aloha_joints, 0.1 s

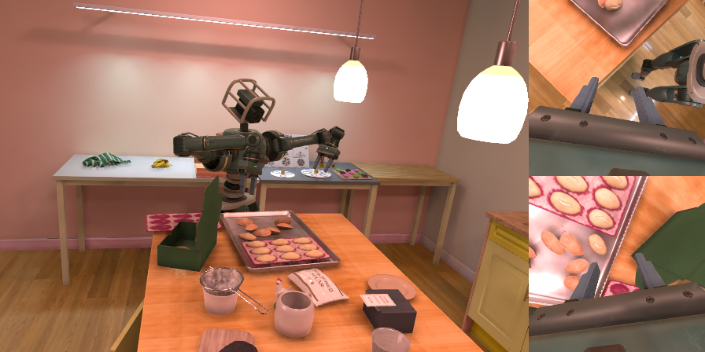R joints 129 63 -112 102 -88 100 27, 458 -381 221, 17 -25 -95, 11 -96 27, 58. L joints 110 64 -90 108 -53 80 -43, 412 190 229, 0 -55 -84, -100 0 0, 58. Torso joints 485. Base. Camera 1527 -1468 730, -64 71 -28, 72 69 8
[1.916, 1.109, -1.563, 1.877, -0.926, 1.401, -0.755, 0.52, 2.248, 1.092, -1.950, 1.787, -1.540, 1.746, 0.473, 0.53, 0.485, 0.000, 0.000, 0.000]

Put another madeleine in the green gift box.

[1.916, 1.110, -1.563, 1.878, -0.927, 1.401, -0.754, 0.52, 2.190, 1.109, -1.946, 1.894, -1.476, 1.728, 0.460, 0.53, 0.485, 0.000, 0.000, 0.000]
